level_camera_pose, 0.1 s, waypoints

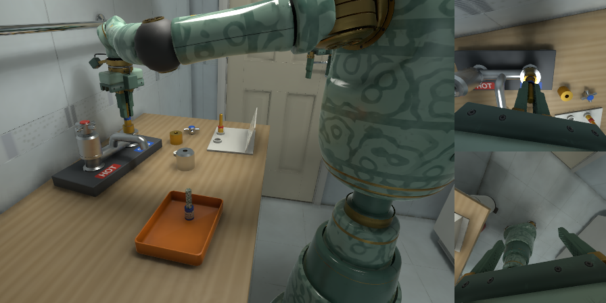R 361 205 1094, 0 100 0, 81 0 58, 110. L -284 275 773, 0 100 0, 55 0 84, 11. Base. Camera 409, 2 45 89, 100 -3 0
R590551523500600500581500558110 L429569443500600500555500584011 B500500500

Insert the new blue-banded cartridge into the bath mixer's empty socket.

R590551524 L429573443500600500554500584000
